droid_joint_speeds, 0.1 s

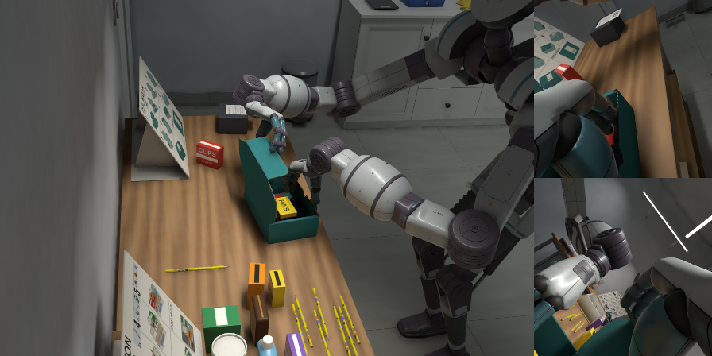R joints 71 27 -31 82 117 -73 -90, 782 -31 211, 23 72 -66, -36 69 63, 84, tips 21 5 153, 30 111 154, 6 108 154. L joints 83 39 -68 106 72 -60 -11, 670 6 60, 0 0 -100, -34 94 0, 96, tips 22 0 154, 29 -116 155, 6 -117 155. Torso joints 451. Base. Camera 1209 1432 1147, -23 -79 -56, -97 24 7

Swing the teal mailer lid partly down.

[-0.05, 0.08, 0.02, 0.22, -0.03, 0.47, 0.74, 0.30, 0.000, 0.000, 0.000, 0.000, 0.000, 0.000, -0.009, 0.020, 0.002, -0.04, 0.04, 0.02, 0.14, -0.40, 0.00, 0.66, 0.21, -0.005, -0.031, -0.001, 0.000, 0.016, 0.000, 0.000, 0.000, 0.000, -0.001, 0.000, 0.000, 0.00]
